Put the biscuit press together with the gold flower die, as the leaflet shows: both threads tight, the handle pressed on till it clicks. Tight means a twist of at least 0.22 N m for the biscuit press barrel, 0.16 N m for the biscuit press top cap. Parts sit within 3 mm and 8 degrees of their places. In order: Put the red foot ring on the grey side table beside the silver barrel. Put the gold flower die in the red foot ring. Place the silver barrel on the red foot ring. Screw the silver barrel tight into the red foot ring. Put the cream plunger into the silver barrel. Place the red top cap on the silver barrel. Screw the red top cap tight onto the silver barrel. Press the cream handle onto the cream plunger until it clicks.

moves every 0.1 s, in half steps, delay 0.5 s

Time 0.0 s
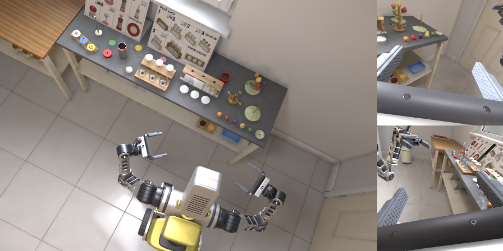C570 R620866310417507556549461578110e661927249 L519880350596512525526497403110e469941310

hold
R500496500 L500496500
R500488500e500488500 L500488500e500488500
R500474500e498474500 L500474500e502474498
R500462500e498462500 L500462500e502462498
R500454500e504454500 L500454500e498454504
R500448500e508448503 L500448500e493450509
R500452500e506452503 L500452500e495454506
R500456500e502458500 L500456500e498458502
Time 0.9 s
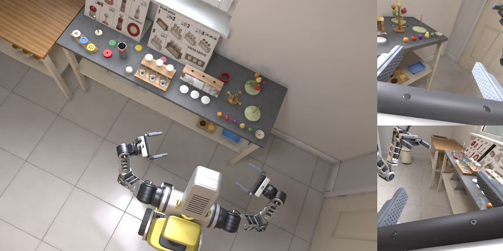C570 R620864311417507556549461578110e661926249 L519878350596512525526497403110e469940310

R500458500e500460500 L500458500e500458500
R500458500e500458500 L500458500e500458500
R500462500e498462500 L500462500e502460498
R500462500e498462500 L500462500e502460498
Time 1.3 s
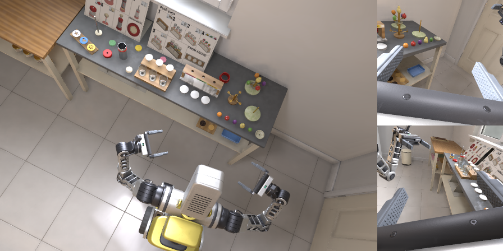C570 R620853311417507556549461578110e662914250 L519866350596512525526497403110e468928311

R500460500e498460500 L500460500e500460498
R500456500e500458500 L500456500e500458500
R500456500e500458500 L500458500e500458500
R500460500e498460500 L500460500e500460498
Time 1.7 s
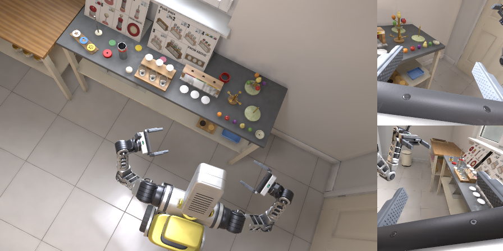C570 R620844311417507556549461578110e662905250 L519857350596512525526497403110e468919311

R500462500e498460500 L500460500e500460498
R500462500e496462498 L500462500e502460498
R500468500e492468497 L500470500e507466491
R500482500e492480497 L500482500e507478491
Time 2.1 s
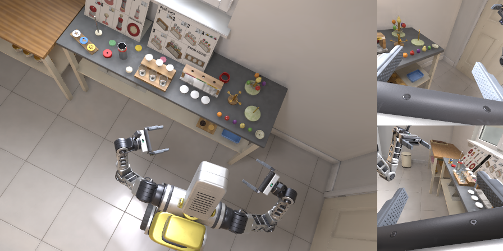C570 R620836311417507556549461578110e662899250 L519849350596512525526497403110e468912311

Le505492494
hold
hold
hold
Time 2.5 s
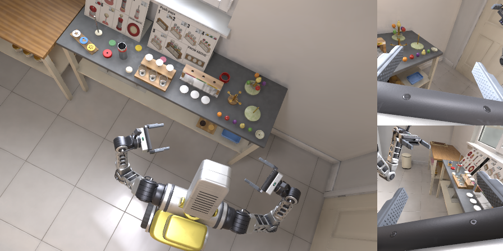C570 R620827311417507556549461578110e662890249 L519841350596512525526497403110e468903311

hold
R498498504498498500500
R493500507
R489502509496496500500e503498514
R485502513494494499500e504496520
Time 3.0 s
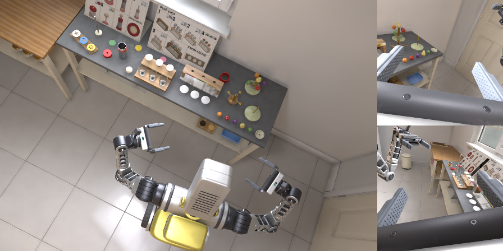C570 R620826310417507556549461578110e661887249 L519840350596512525526497403110e469901310

R480504516492492499500e508492523
R476506520490492499500e510490525
R474506522488492499500e509486529
R470508523486490497500e511482531
R465510525484490496500e511480533
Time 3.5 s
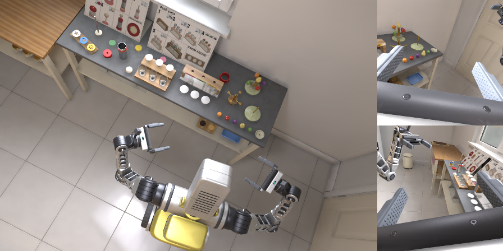C570 R618826312416508553547462580110e662886252 L519840350596512525526497403110e469901310

R463514527482490494500e513478535
R459516528481490492500e512474537
R457520528479492490500e512470539
R457524528477494488500e512468537
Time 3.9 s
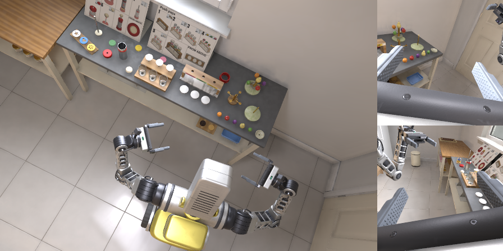C570 R614827316413513548542467585110e663885256 L519840350596512525526497403110e469901310

R457530526477494486500e513464535
R459534524477496484500e513462533
R461540524476498482500e513460533
R465544525476500480500e511456531
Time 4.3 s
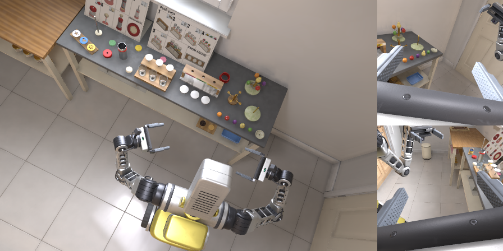C570 R604831322410524537533479592110e666878266 L519840350596512525526497403110e469901310

R472548523476502478500e511452527
R478550520476506476500e510452525
R486554519476508474500e510452523
R494556520478510474500e508452519
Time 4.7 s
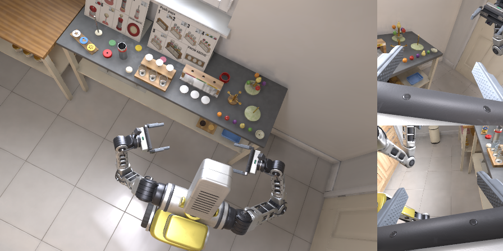C570 R596837327412538529527490596110e668872272 L519840350596512525526497403110e469901310

R502556518480512474500e509454513
R508556517482512474500e507454511
R515554516482514474500e507454509
R523552514484516474500e505456507
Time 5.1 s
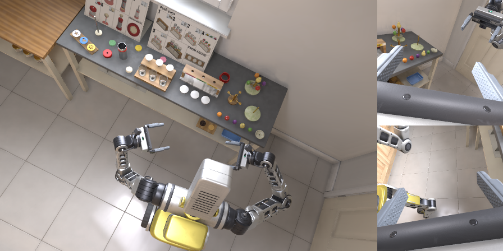C570 R589848332422559521529504596110e670860280 L519840350596512525526497403110e469901310

R529548513486516477500e506460501
R531544511488516477500e502462504
R533540509488516479500e502464502
R535536508490516481500e504468496
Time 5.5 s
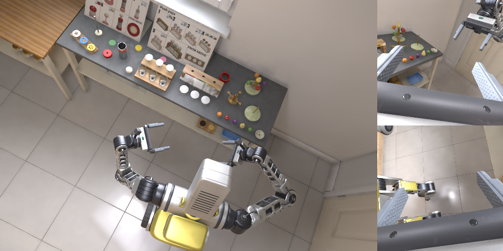C570 R590859336435574518537510592110e672852282 L519840350596512525526497403110e469901310

R535530508492514483500e502470498
R532526505494512483500e504478498
R528522503495510485500e500480498
R524518502495510489500e500482498
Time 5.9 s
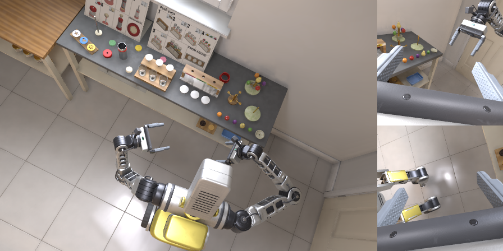C570 R596871339453587516551512585110e673842283 L519840350596512525526497403110e469901310

R520512502497508492500e500484498
R514508501499506494500
R508504501
hold
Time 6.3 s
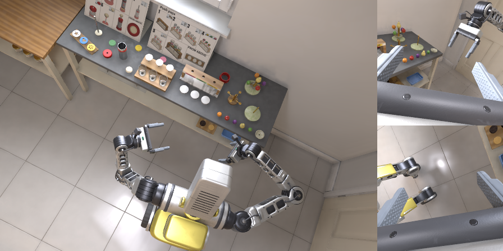C570 R602877340464592515560510580110e673838282 L519840350596512525526497403110e469901310

hold
hold
B500500502
B500500507
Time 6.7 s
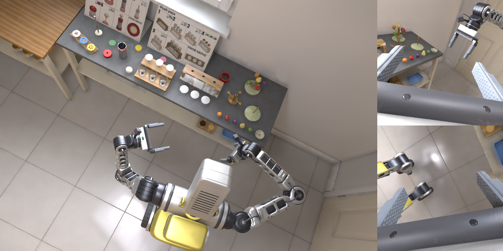C570 R607880341472595515565508575110e673835282 L519840350596512525526497403110e469901310

B500500515
B500500524
L498500500 B500500531
B500500538
B500500545
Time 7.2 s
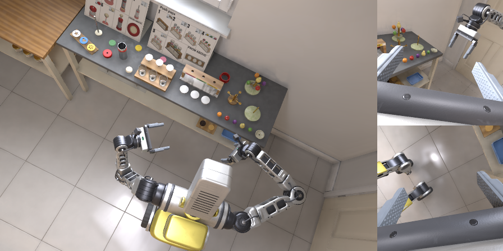C570 R607880341472595514565508576110e673835283 L519840350596512525526497403110e468901309

R498500502 B500500552
L498500500 B500500558
B500500563
B500500568
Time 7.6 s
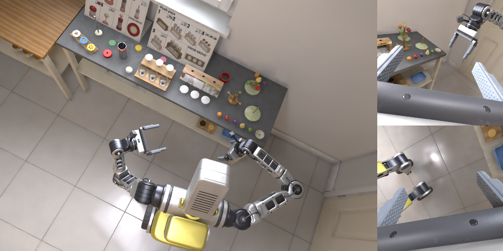C570 R601880344471595513560508580110e671835290 L513840348594512531532497405110e465901305

B500500572
B500500576
B500500579
B500500582
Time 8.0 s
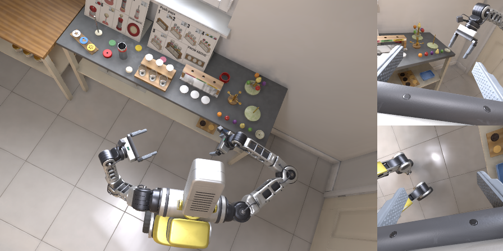C570 R587880351469595508547508588110e664835308 L499840341588512545546497411110e459901292

B500500584
B500500585
B500500585
B500500584
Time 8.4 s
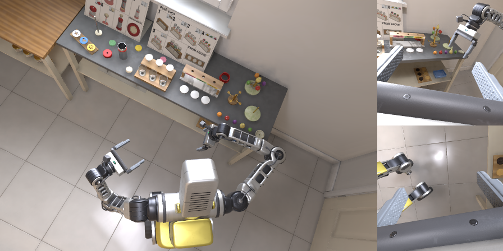C570 R566880357468595501528508596110e651835332 L482840329577512563564497423110e453901272

B500500583
B500500581
B500500578
B500500575
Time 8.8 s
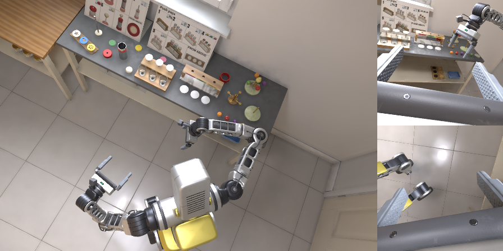C570 R540880359469595493503508600110e629835355 L466840310559512580581497441110e452901248

B500500571
B500500567
B500500561
B500500555
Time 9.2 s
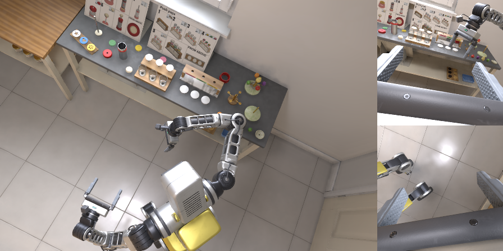C570 R515880353472595486479508597110e602835371 L455840288537512592593497463110e457901224

B500500549
B500500543
B500500536
R502500500 L500500502 B500500528
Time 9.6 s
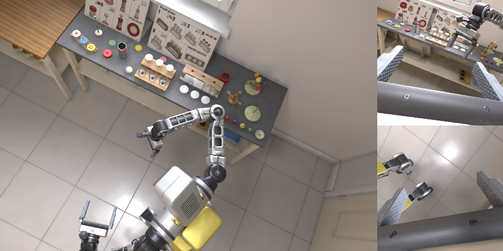C570 R495880344475595480458508591110e576835380 L451840267517512598599497483110e466901206

B500500520
B500500513
R500500502 L500500502
B503500499
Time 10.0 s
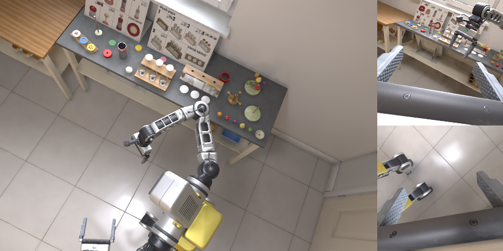C570 R481880334479595477444508583110e554835383 L450840251501512599600497500110e476901192

B509500494
R500500500 B516500490
B523500486
B529499482
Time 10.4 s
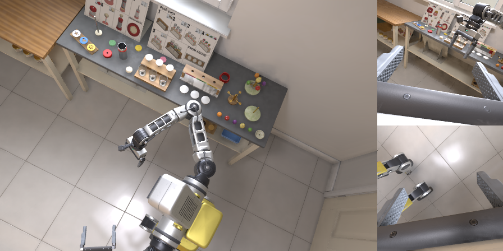C570 R478880330480595475440508580110e549835383 L450840246495512599600497505110e479901189

B536499478
B541499474
B546499471
R500500502 B551499468
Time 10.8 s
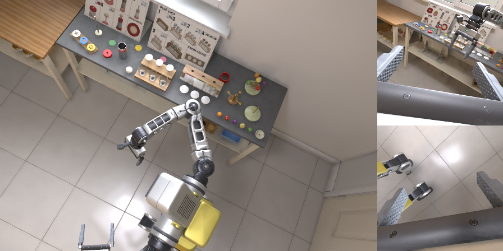C570 R476880333479595476441508580110e548835385 L447840249497512599600497504110e475901192

B556498465
B561498462
L500500502 B564498460
B567498458
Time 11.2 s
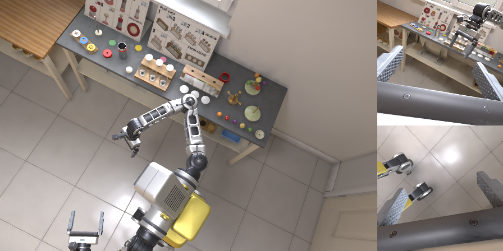C570 R468880345478595477446508584110e544835392 L435840263503512599600497497110e459901204

B570497457
B572497455
B573497454
B574497454
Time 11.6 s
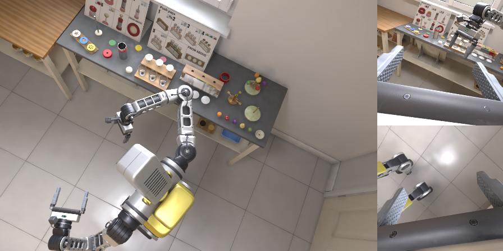C570 R457880369475595480457508590110e536835408 L413840291515512598599497485110e427901233

B574496454
B574496454
B573497454
B571498455
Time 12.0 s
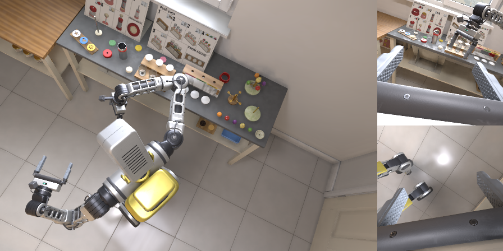C570 R447880396473595483469508595110e531835425 L394840326528512595596497473110e399901266

B569497457
B566497459
B563498461
B559498463
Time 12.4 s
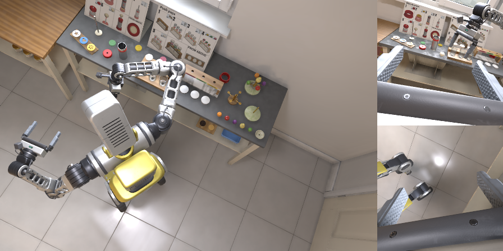C570 R441880427471595487482508598110e528835444 L379840364541512591591497460110e376901305

R500500498 B555498466
B550499469
B545499472
B539499475
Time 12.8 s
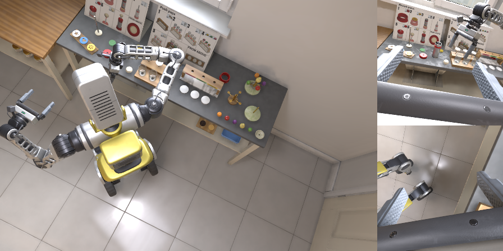C570 R439880452470595490493508599110e528835456 L370840396551512585586497449110e363901333

B533499479
B527500483
B521500487
R498500500 B514500491
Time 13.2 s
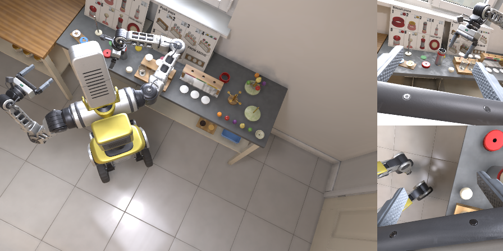C570 R440880475469595494503508600110e528835470 L365840427559512580581497441110e351901364

B507500495
hold
hold
L500500498
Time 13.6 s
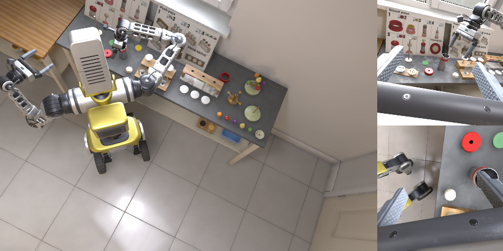C570 R442880490469595496510508599110e530835480 L364840447565512575576497435110e345901387

hold
hold
R514496499498508498500
R534492499496518496500
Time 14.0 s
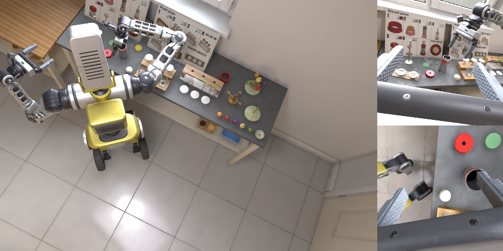C570 R442880493468595496512508599110e530835481 L364840451565512575575497434110e345901390

R564486498493532491500
R591482497489546485497
R609476497490558483500
R619474496490564481500
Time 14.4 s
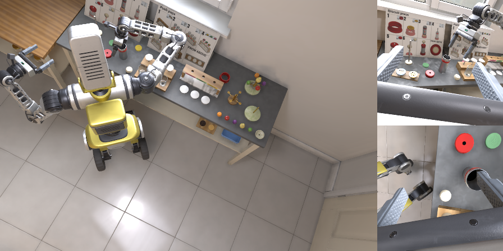C570 R443880493469595496514508599110e531835481 L364840451565512575575497434110e345901390

R623474496492566481500
R625474496494566483497
R625472496496566483500
R625472496498566482500
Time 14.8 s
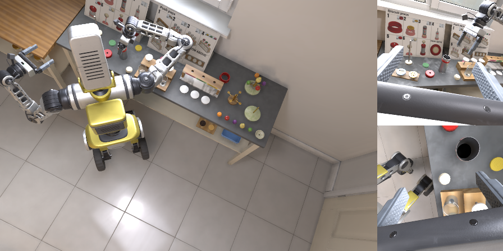C570 R461876492477597499545511589107e542833472 L364840451565512575575497434110e345901390

R623472498500566482500
R625474498502568484497
R625474496503568486500
R625476496505566486500
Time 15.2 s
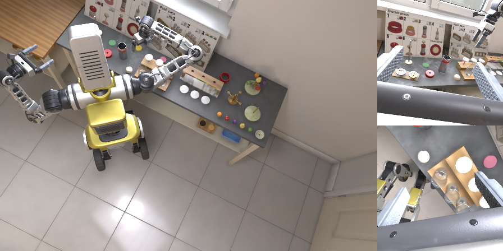C570 R484871492488599502579508561104e552833461 L364840451565512575575497434110e345901390

R615482495505562486500
R607486496503558488500
R607488496503558490497e508494455 Le500500500
R617490495505562490500e507488450
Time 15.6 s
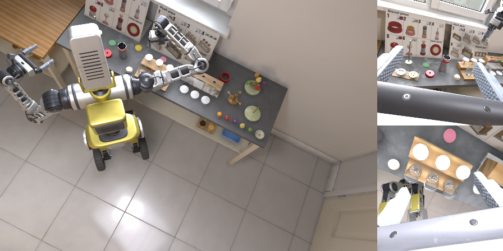C570 R510865492501600506599498517101e560835446 L364840451565512575575497434110e345901390

R623494494505566488500e505480450
R625498494505568488500e502470460
R625500494505568488497e500458464
R625498492507566489507e497454472
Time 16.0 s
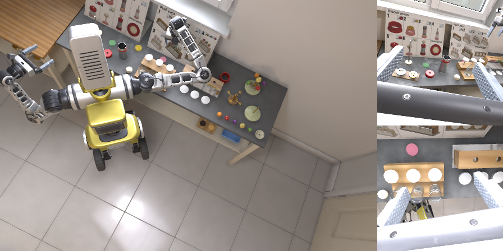C570 R534861491511599506596491472098e564837434 L364840451565512575575497434110e345901390

R625498492509566487500e494448481
R625498494510566485500e491448493
R625500496512566485497e493466509
R625504494514566483500
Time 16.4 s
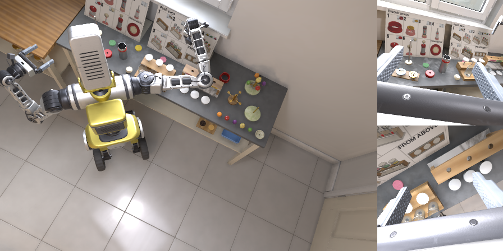C570 R560860490520598501570486430095e565833424 L364840451565512575575497434110e345901390

R621518494514562483500
R613540495514558483500
R593570497512548485500
R564596498507534489500
